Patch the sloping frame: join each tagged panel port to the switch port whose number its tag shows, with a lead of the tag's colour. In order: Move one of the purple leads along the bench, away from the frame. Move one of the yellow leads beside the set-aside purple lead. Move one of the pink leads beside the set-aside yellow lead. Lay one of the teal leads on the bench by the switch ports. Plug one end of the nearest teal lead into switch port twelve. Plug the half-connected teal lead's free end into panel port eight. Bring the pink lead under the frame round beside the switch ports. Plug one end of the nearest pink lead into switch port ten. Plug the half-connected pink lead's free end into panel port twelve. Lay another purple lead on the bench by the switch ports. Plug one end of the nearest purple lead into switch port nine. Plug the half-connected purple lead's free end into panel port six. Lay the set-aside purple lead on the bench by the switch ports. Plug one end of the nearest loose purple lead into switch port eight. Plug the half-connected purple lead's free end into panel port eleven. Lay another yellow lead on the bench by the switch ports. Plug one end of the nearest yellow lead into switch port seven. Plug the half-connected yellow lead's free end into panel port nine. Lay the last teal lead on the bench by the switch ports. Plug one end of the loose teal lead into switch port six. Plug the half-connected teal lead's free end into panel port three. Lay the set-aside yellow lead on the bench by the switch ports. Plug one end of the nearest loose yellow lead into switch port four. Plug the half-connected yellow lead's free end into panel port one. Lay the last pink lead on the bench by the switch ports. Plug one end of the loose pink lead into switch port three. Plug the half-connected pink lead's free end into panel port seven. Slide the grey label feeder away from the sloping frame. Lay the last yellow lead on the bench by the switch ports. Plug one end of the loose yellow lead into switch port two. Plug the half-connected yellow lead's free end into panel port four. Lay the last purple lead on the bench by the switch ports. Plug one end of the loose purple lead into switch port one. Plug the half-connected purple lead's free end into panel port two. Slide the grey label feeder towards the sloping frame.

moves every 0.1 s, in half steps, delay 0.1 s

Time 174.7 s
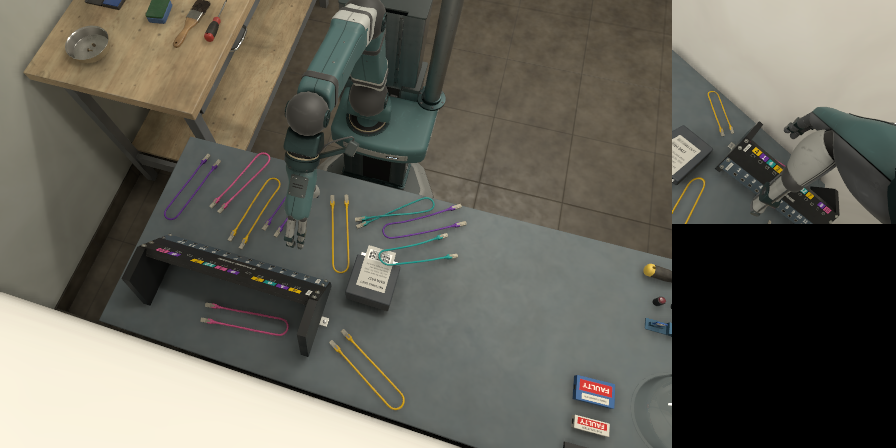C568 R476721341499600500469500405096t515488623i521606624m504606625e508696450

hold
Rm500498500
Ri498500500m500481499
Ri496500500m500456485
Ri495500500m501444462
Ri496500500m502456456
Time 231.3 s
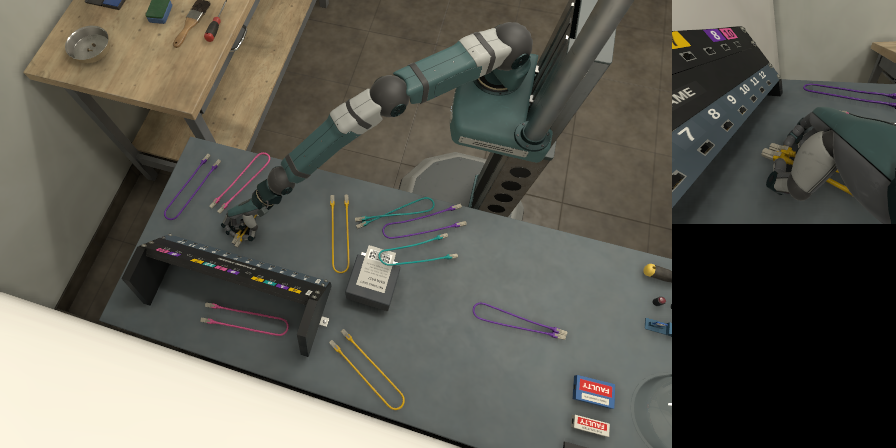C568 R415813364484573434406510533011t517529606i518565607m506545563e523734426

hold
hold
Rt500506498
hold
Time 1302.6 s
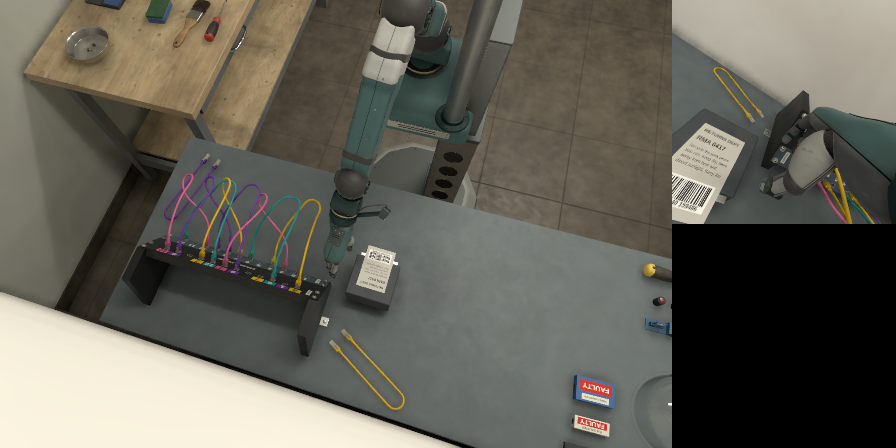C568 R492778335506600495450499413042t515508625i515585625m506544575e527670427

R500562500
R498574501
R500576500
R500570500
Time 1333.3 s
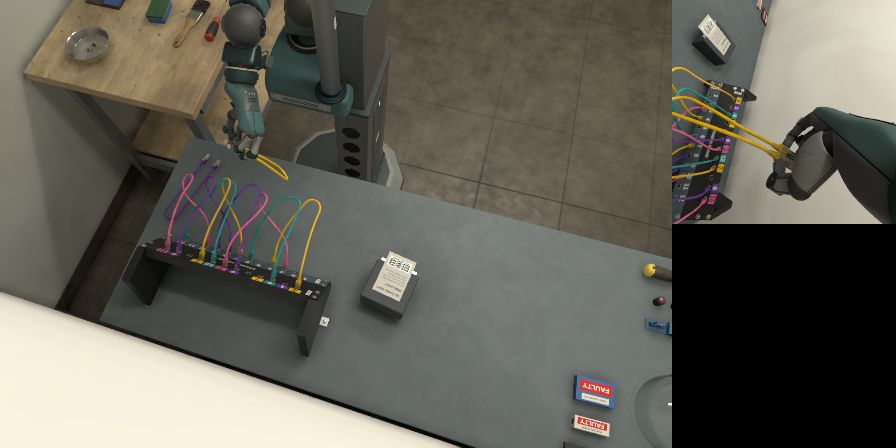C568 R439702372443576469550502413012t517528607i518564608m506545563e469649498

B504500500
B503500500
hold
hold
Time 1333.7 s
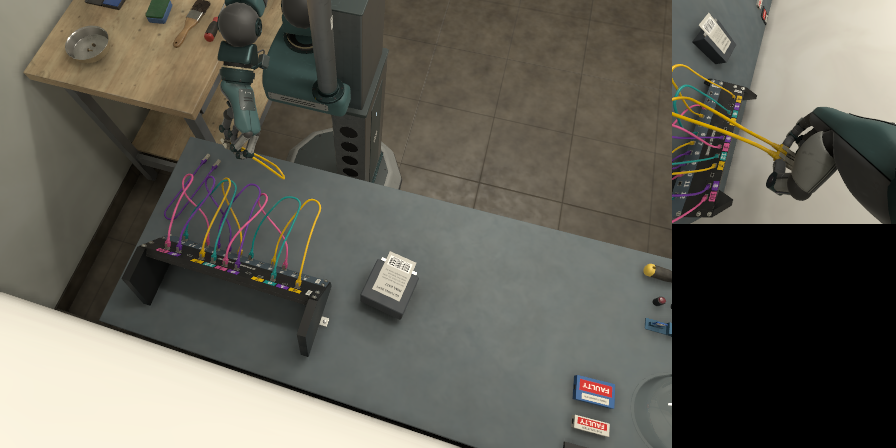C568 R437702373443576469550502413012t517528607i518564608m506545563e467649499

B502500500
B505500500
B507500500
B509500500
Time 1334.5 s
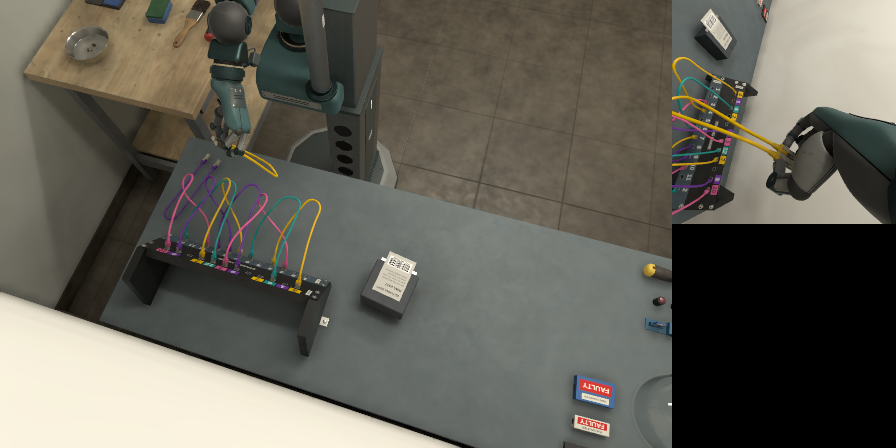C568 R432702375443576469550502413012t517528607i518564608m506545563e462649500

B509500500
B507500500
B505500500
B503500500
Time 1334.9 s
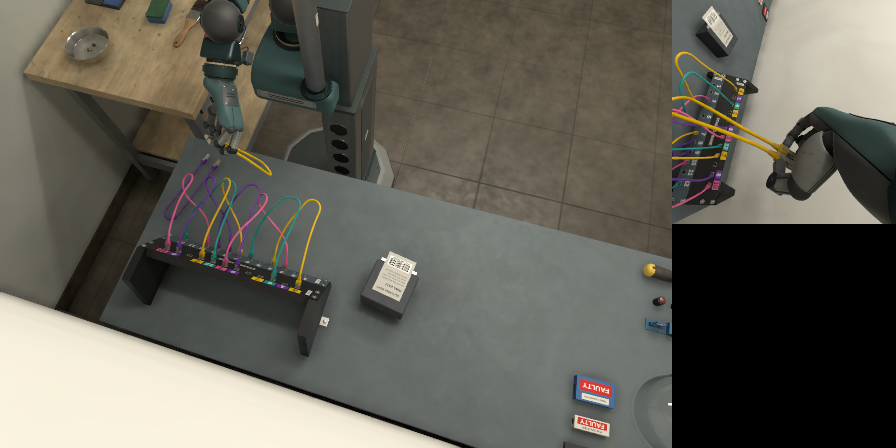C568 R429702376443576469550502413012t517528607i518564608m506545563e459649502

Rt501506498
hold
hold
hold
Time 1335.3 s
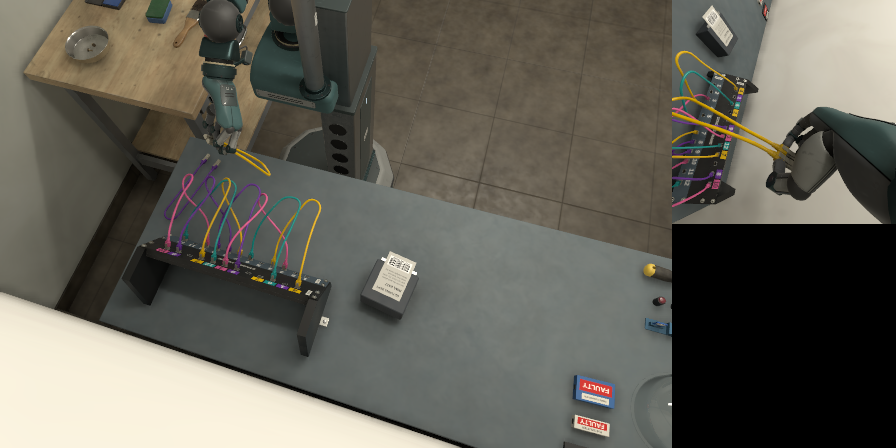C568 R428702376443576469550502413012t518528607i518564608m506545563e458649502

Rt500506497 B500500503
B500500512
B500500526
R502500499 B500500540
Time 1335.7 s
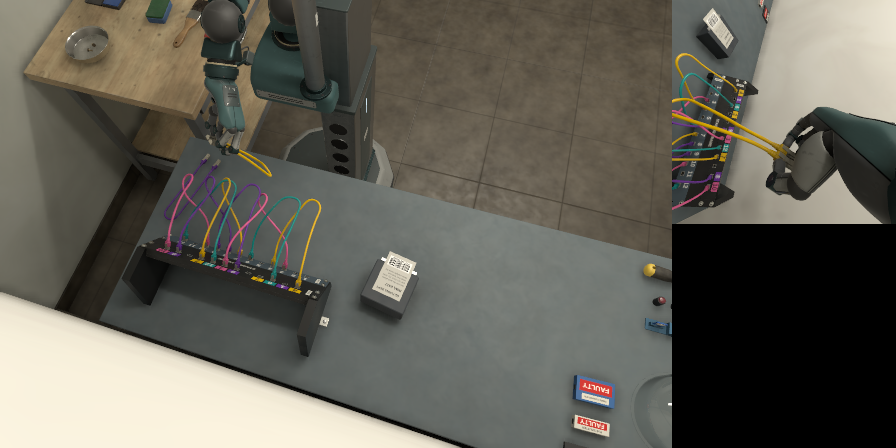C568 R431702375444576468552502414011t518528607i518564608m506545563e458649502

B500500552
R503500501 B500500562
B500500570
B500500575
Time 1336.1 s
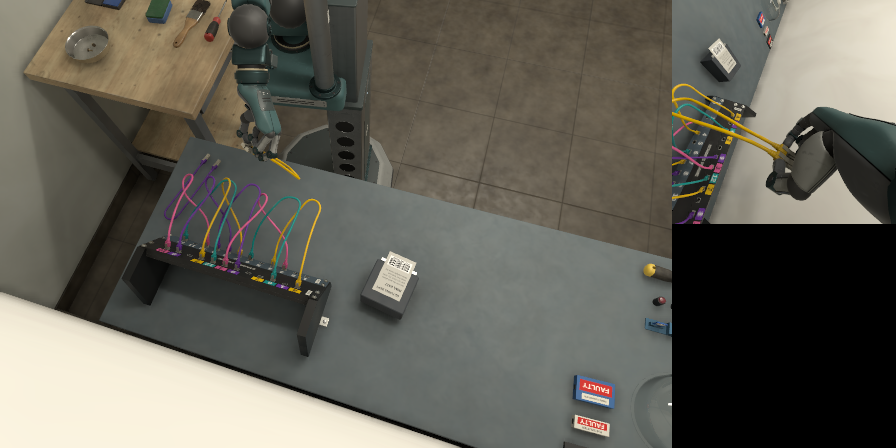C568 R452702370450576459565502424011t518528607i518564608m506545563e458649499

R502498499 B500500578
R502500499500500500500 B500500579
B500500577
B500500573
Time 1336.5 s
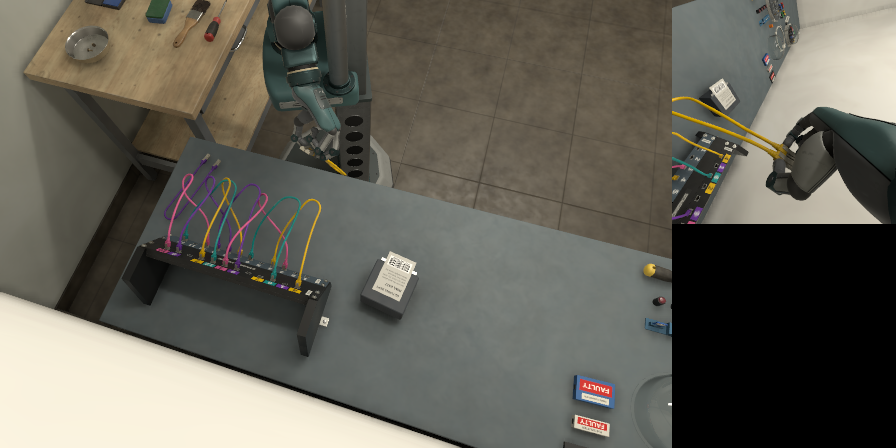C568 R478702368459576450578502438011t518528607i518564608m506545563e459649496

B500500565
B500500557
R498498501 B500500545
B500500533
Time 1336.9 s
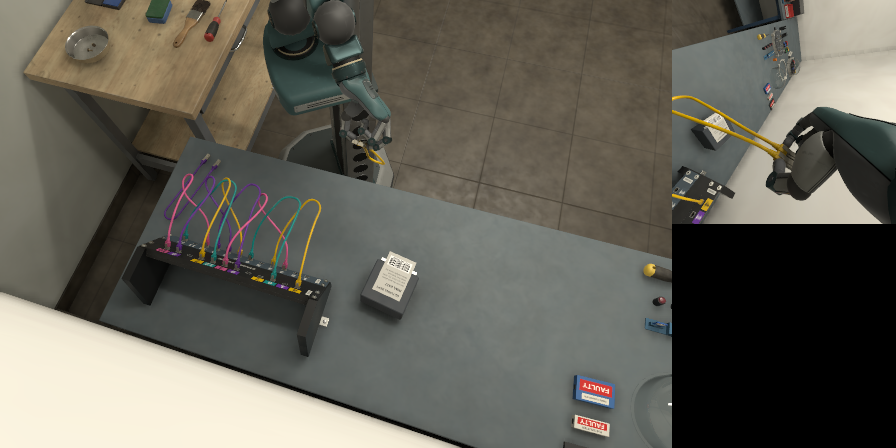C568 R506702372470576443590502456011t518528607i518564608m506545563e461649493

B500500519
R498500501
hold
hold
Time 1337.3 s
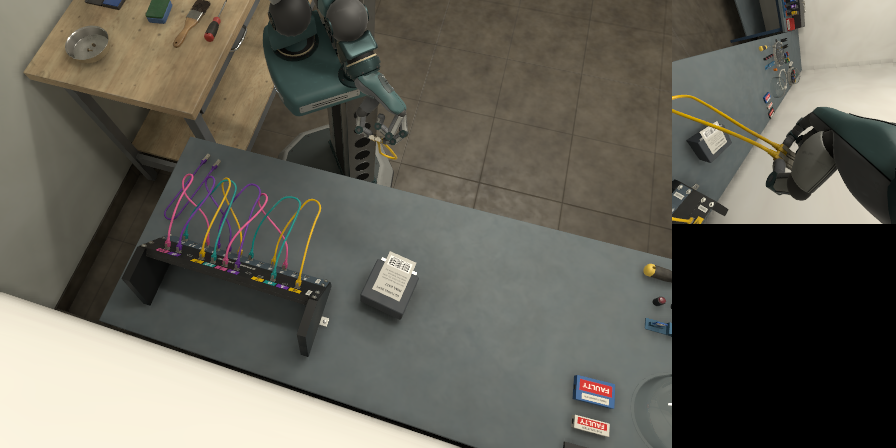C568 R512702374473576441592502460011t518528607i518564608m506545563e461649493

R500500500
hold
Rt500505498
hold
hold
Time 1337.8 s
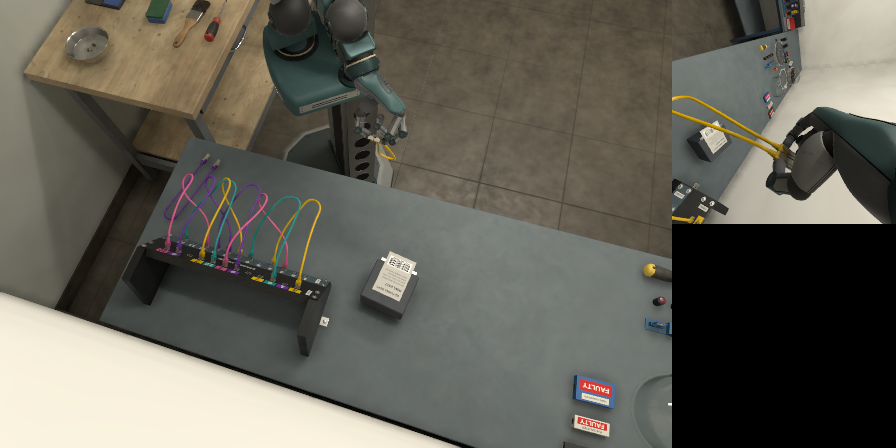C568 R512702373473576441592502460011t518528607i518564608m506545563e461649493

hold
R502514499
R504532498
R506552499498498501500
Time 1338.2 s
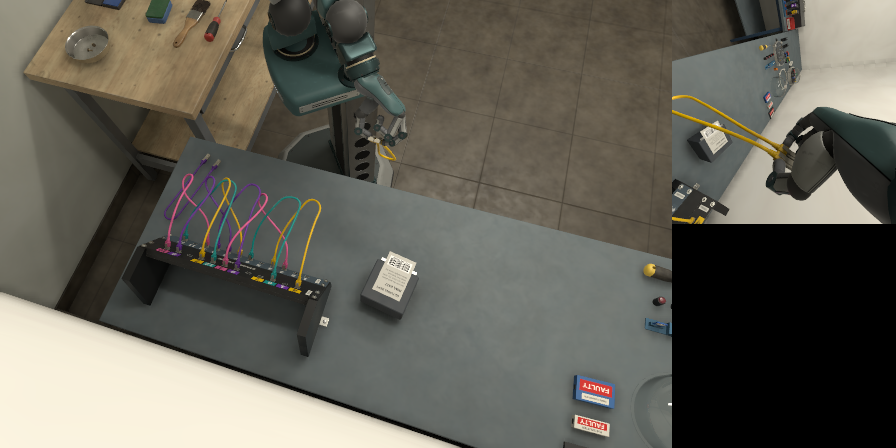C568 R512704373473576441592502460011t518528607i518564608m506545563e461649493

R509566500
R509584505498496501500
R509600509496496502500
R505610515496496502500
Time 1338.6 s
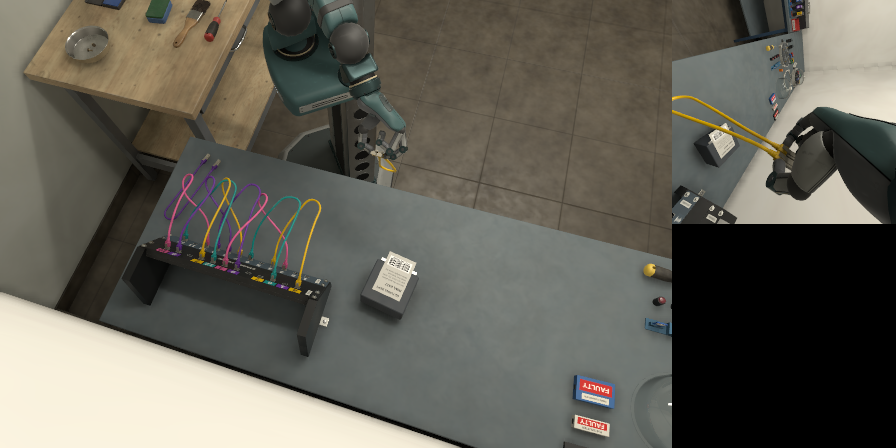C568 R513717373473575440592502461011t518528607i518564608m506545563e463649490

R502612523497496499500
R498612534497496499500
R494608538496496502500
R489606532
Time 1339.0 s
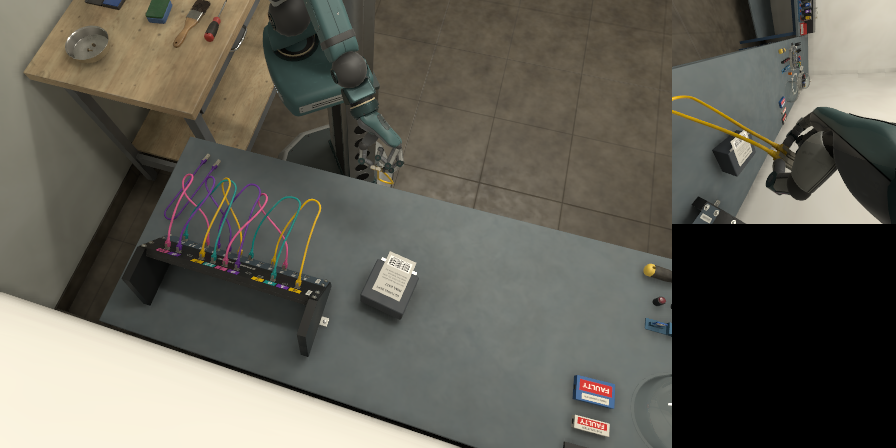C568 R513743379475574437593501464011t518528607i518564608m506545563e466650484

R487606519498500501500
R484600499500504500500
R483592482500506500500
R482584471500506500500
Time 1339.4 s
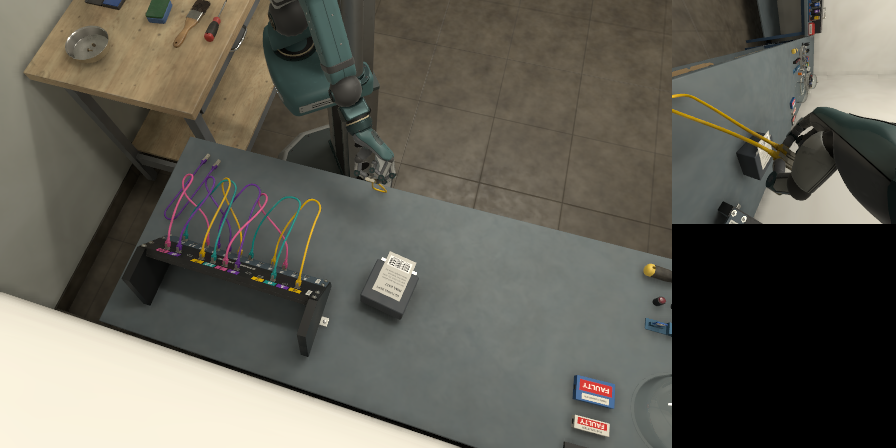C568 R511762381475573436593501464011t518528607i518564608m506545563e471653474

R480580467500506500500
R478574464500508500500
R478566462500508500500
R475560461500508500500
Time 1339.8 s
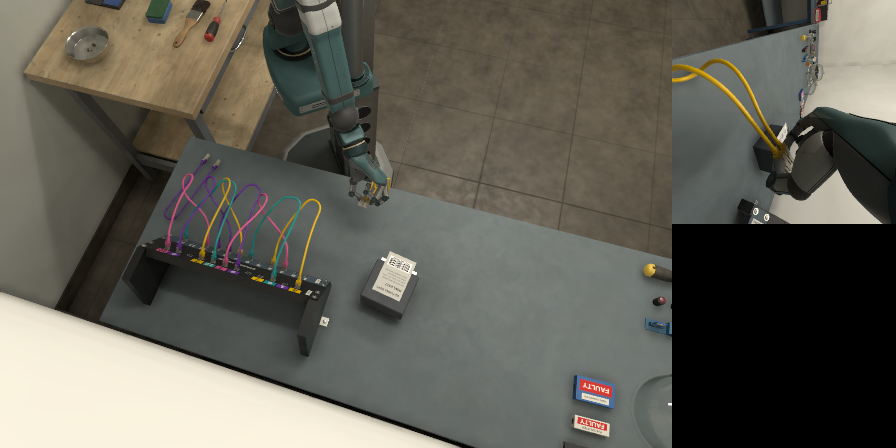C568 R506781374471573438591501459012t518528607i518564608m506545563e477661457

R475554461498508501500
R477550460498508501500
R476550458500508500500
R474550459500508500500
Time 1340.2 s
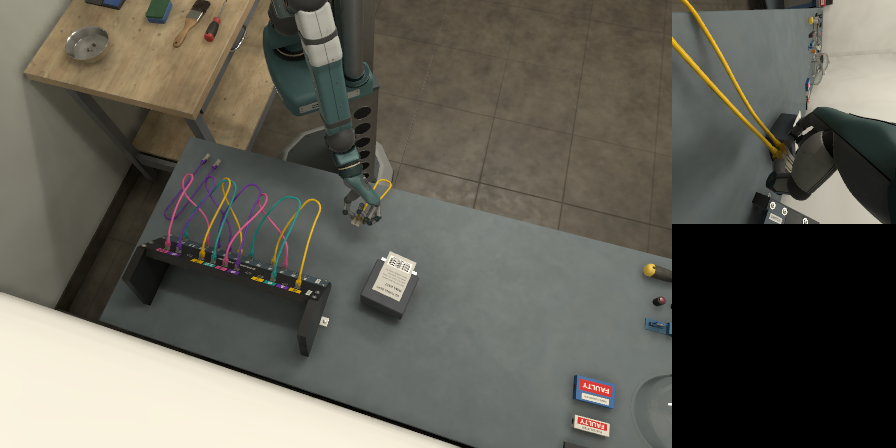C568 R501792365468573440589501454012t518528607i518564608m506545563e478670445

R475552461500508500500
R478550462498506501500
R479548466498506501500
R483540473
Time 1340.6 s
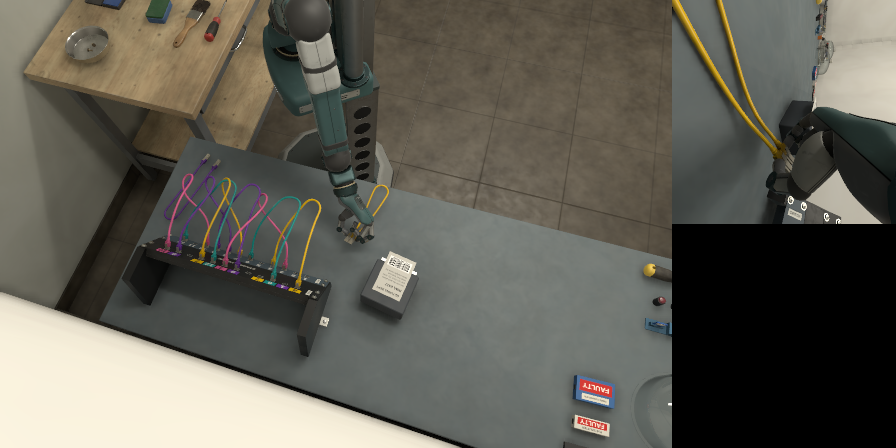C568 R496803357465573441586501449012t518528607i518564608m506545563e478679435

R489532481500504500500t500506497
R492526488
R494522492
R494518492500502500500
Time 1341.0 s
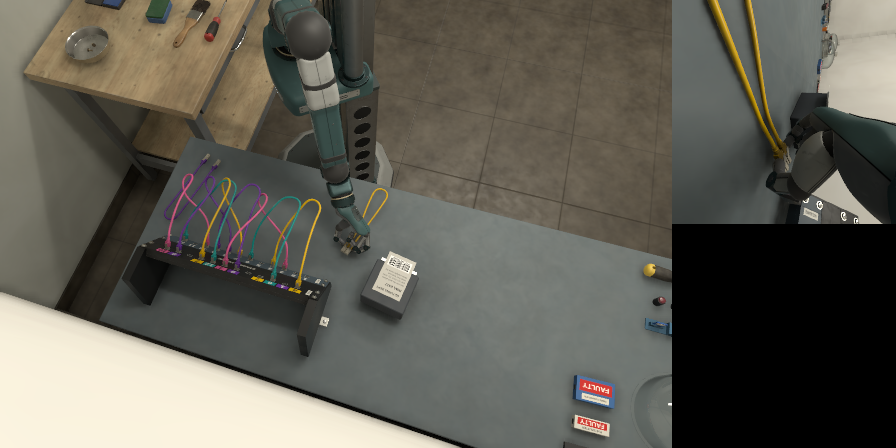C568 R494809353463573442585501447011t518528607i518564608m506545563e478686429

R495516494
R496510497
R499504498
R500500500
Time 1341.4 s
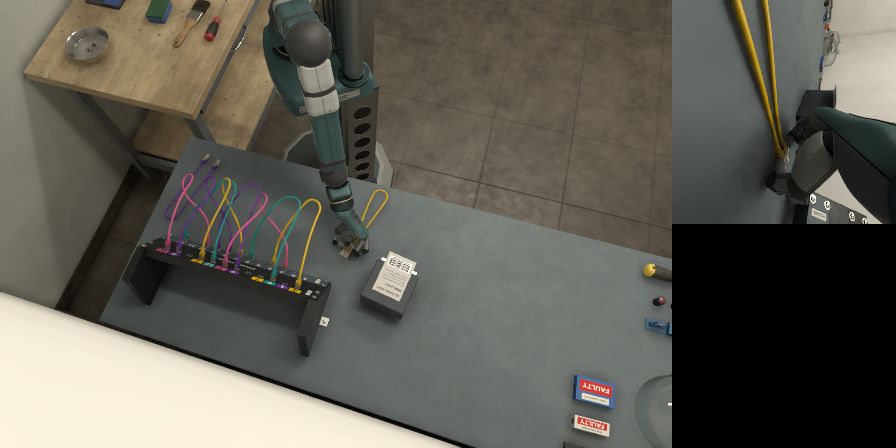C568 R493812352463573442585501447011t518528607i518564608m506545563e478689427

hold
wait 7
Rt500505498i501493497
Rt500502499i500497499
Rt500499500i500501500
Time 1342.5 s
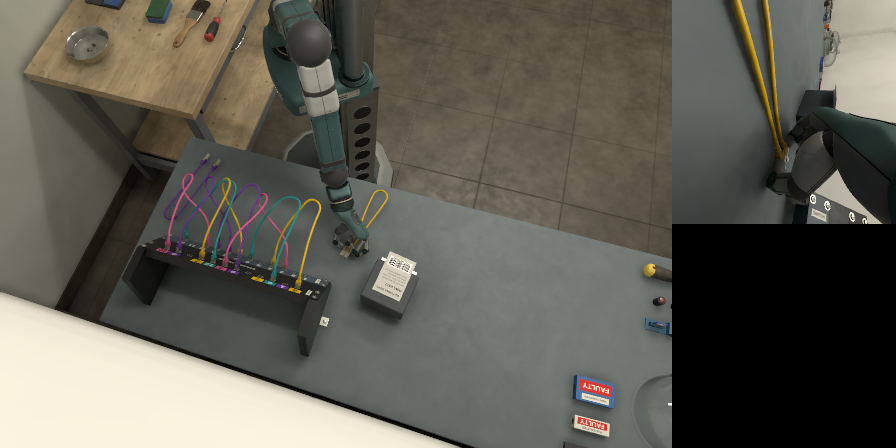C568 R493812352463573442585501447011t518528607i518564608m506545563e478689427

Rt500497500i500503500
Rt500495500i500505500
Rt499493500i499508500m500499504
Rt499495500i499506500m500500506
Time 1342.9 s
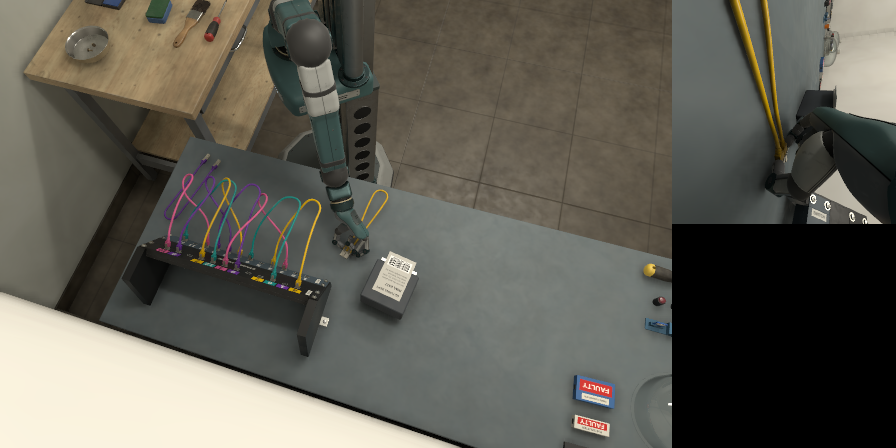C568 R493812352463573442585501447015t518525607i518567608m506545563e478689427

Rt499498500i499503500m500500506
Rm500500506
R502488504m500499505
R503472507m500499505
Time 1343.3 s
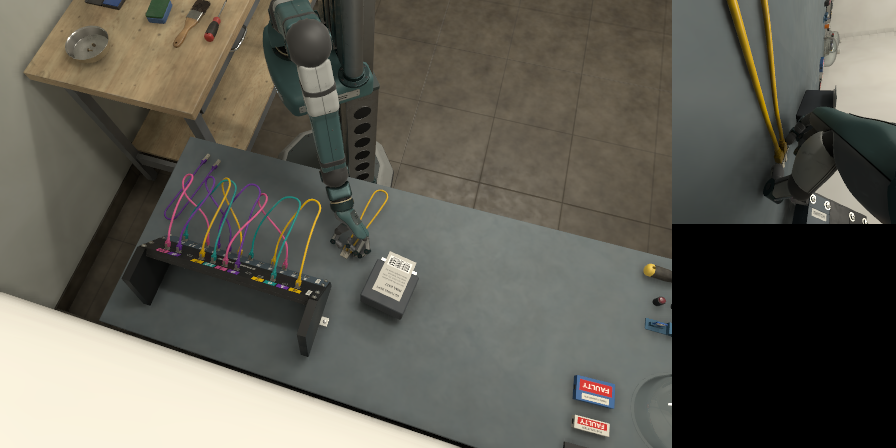C568 R493812352463573442585501447023t517521607i517572608m506544569e478689427

R507452510500498500500
R508434512
R509418515500500496500
R512408516502504490500
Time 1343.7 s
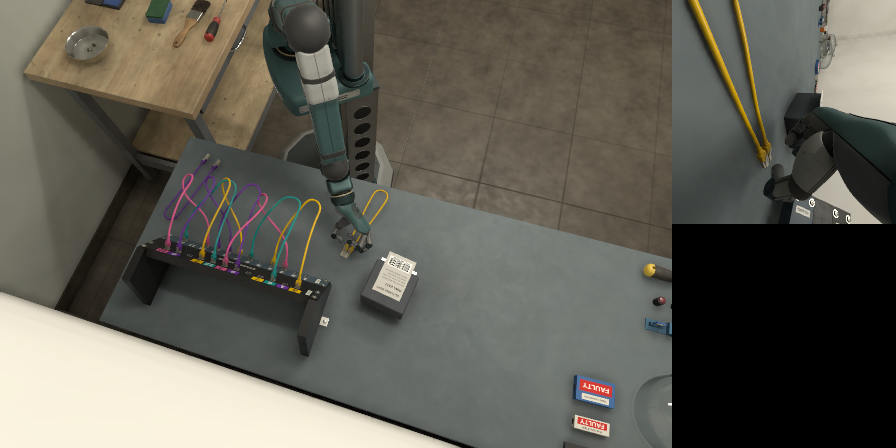C568 R495803354463573442585501448022t517521607i517572608m506543574e478682432

R514412516504518471500
R517420512507534450500
R519430511511544435500
R520436510514548427500
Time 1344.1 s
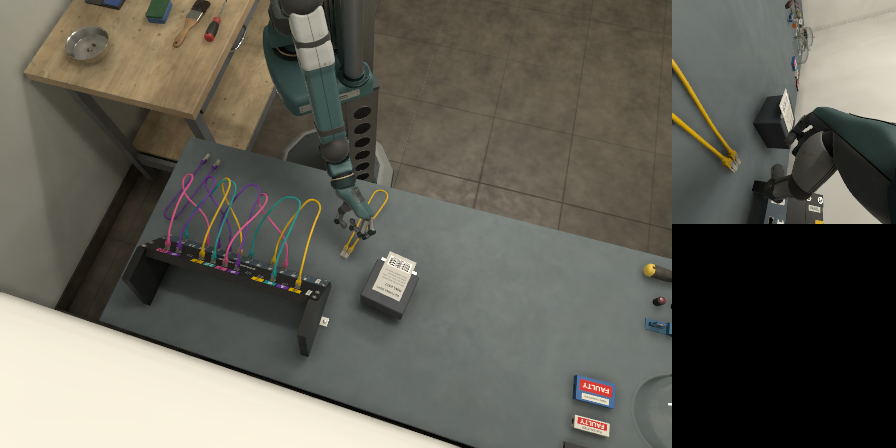C568 R498786357472581448577487437022t517521607i517572608m506543574e475669444

R519440513515550424500
R519442511514548423500
R517442512514546423500
R518442514513546421500
